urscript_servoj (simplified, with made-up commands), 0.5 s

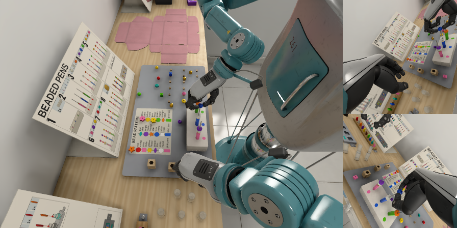R joints 69 13 -90 121 28 -95 82, 363 40 159, 0 0 -100, 94 33 0, 4, tips 18 32 106, 18 59 108, 6 43 70. L joints 95 84 -102 133 66 -47 27, 392 280 212, 0 0 -100, -86 50 0, 20, tips 15 -29 125, 24 -64 125, 7 -65 126. Torso joints 359. Base. Camera 438 398 660, 2 -55 -84, -100 -3 -1
right: servoj([1.2017, 0.2323, -1.5635, 2.1198, 0.4869, -1.6536, 1.4364])
right: rq_move(244)
right: set_thumb([0.018, 0.032, 0.106])
right: set_index([0.018, 0.059, 0.108])
right: set_middle([0.006, 0.043, 0.070])
left: servoj([1.6535, 1.4704, -1.7720, 2.3283, 1.1474, -0.8188, 0.4696])
left: rq_move(201)
left: set_thumb([0.015, -0.029, 0.125])
left: set_index([0.024, -0.064, 0.125])
left: set_middle([0.007, -0.065, 0.126])
set_torso([0.359])
set_base([0.000, 0.000, 0.0000])

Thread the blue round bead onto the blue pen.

right: servoj([1.1418, 0.2422, -1.6482, 2.0480, 0.3877, -1.5575, 1.4561])
right: rq_move(248)
right: set_thumb([0.018, 0.033, 0.106])
right: set_index([0.018, 0.058, 0.108])
right: set_middle([0.006, 0.043, 0.071])
left: servoj([1.6500, 1.4689, -1.7749, 2.3262, 1.1425, -0.8147, 0.4712])
left: set_index([0.024, -0.065, 0.125])
set_torso([0.360])
